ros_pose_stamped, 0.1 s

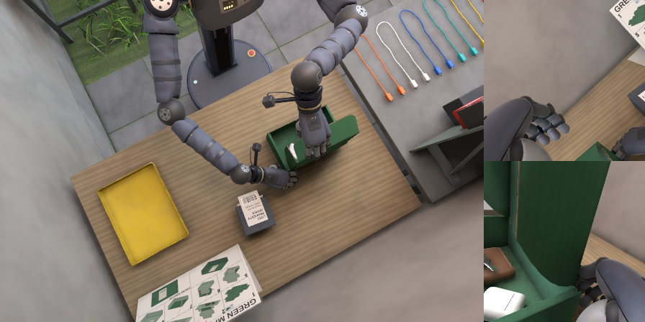R 673 -89 43, -8 50 -86, 78 57 26, 52, tips 15 13 124, 21 81 125, 4 81 125, -13 80 122, -28 83 109. L 643 -59 323, 11 -2 -99, -98 17 -12, 54, tips 14 -13 124, 21 -81 125, 4 -81 125, -13 -82 122, -27 -84 109. Base. Camera 718 -302 1174, -14 7 -99, 48 88 0
right_pose: {position: {x: 0.6728, y: -0.0892, z: 0.0431}, orientation: {x: -0.408, y: -0.874, z: -0.218, w: 0.149}}
right_gripper: {position: 0.0521}
right_thumb: {thumb_x: 0.0148, thumb_y: 0.0134, thumb_z: 0.1239}
right_index: {index_x: 0.0210, index_y: 0.0805, index_z: 0.1253}
right_middle: {middle_x: 0.0036, middle_y: 0.0806, middle_z: 0.1252}
right_ring: {ring_x: -0.0130, ring_y: 0.0804, ring_z: 0.1216}
right_little: {little_x: -0.0275, little_y: 0.0831, little_z: 0.1093}
left_pose: {position: {x: 0.6428, y: -0.0588, z: 0.3229}, orientation: {x: -0.643, y: 0.764, z: -0.044, w: 0.038}}
left_gripper: {position: 0.0536}
left_thumb: {thumb_x: 0.0144, thumb_y: -0.0127, thumb_z: 0.1243}
left_index: {index_x: 0.0208, index_y: -0.0815, index_z: 0.1255}
left_middle: {middle_x: 0.0035, middle_y: -0.0810, middle_z: 0.1254}
left_ring: {ring_x: -0.0125, ring_y: -0.0818, ring_z: 0.1215}
left_little: {little_x: -0.0273, little_y: -0.0840, little_z: 0.1091}
base: {forward: 0.0000, left: 0.0000, turn_left: 0.000}

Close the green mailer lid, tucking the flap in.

right_pose: {position: {x: 0.6728, y: -0.0890, z: 0.0430}, orientation: {x: -0.408, y: -0.874, z: -0.218, w: 0.150}}
right_thumb: {thumb_x: 0.0149, thumb_y: 0.0136, thumb_z: 0.1240}
right_index: {index_x: 0.0211, index_y: 0.0799, index_z: 0.1253}
right_middle: {middle_x: 0.0041, middle_y: 0.0802, middle_z: 0.1252}
right_ring: {ring_x: -0.0130, ring_y: 0.0806, ring_z: 0.1217}
left_pose: {position: {x: 0.6512, y: -0.0590, z: 0.3188}, orientation: {x: -0.645, y: 0.763, z: -0.029, w: 0.027}}
left_gripper: {position: 0.0539}
left_thumb: {thumb_x: 0.0145, thumb_y: -0.0128, thumb_z: 0.1243}
left_index: {index_x: 0.0208, index_y: -0.0809, index_z: 0.1254}
left_middle: {middle_x: 0.0036, middle_y: -0.0805, middle_z: 0.1253}
left_ring: {ring_x: -0.0125, ring_y: -0.0816, ring_z: 0.1216}
left_little: {little_x: -0.0273, little_y: -0.0832, little_z: 0.1091}
